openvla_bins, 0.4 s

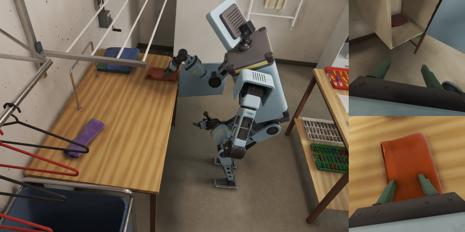R -69 -319 2057, -61 53 59, 12 -67 73, 62. L 180 42 1980, -48 -9 87, 84 -33 43, 80. Base. Camera 1994, 6 -72 -69

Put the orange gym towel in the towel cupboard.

141 128 127 128 128 128 145 128 128 128 128 128 128 185 128 128 128
